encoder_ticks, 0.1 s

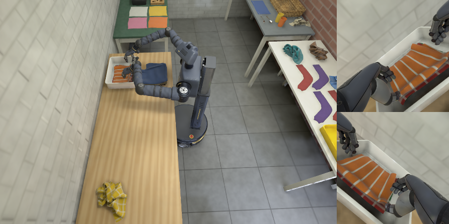R joints 108 50 -119 83 97 -34 14, 671 -272 103, 9 11 -99, 94 32 12, 34, tips 15 22 125, 21 71 125, 4 71 125, -13 72 122, -28 74 110. L joints 95 6 -97 80 52 -74 86, 634 -69 104, 12 -6 -99, -99 -6 -11, 35, tips 15 -22 125, 21 -72 125, 4 -72 126, -13 -72 122, -27 -74 110. Torso joints 586. Base. Camera 41 1106 1423, 9 -52 -85, -99 -15 -1
3280,2621,695,2997,3157,1666,2212,34,15,22,125,21,71,125,4,71,125,-13,72,122,-28,74,110,3125,2119,948,2960,2645,1204,3032,35,15,-22,125,21,-72,125,4,-72,126,-13,-72,122,-27,-74,110,586,0,0,2048

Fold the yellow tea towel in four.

3310,2613,686,2987,3190,1647,2195,34,15,22,124,21,71,125,4,72,125,-13,71,121,-28,74,110,3152,2121,952,2955,2675,1200,3017,35,15,-22,125,21,-72,125,4,-72,126,-13,-72,122,-27,-74,110,586,0,0,2048
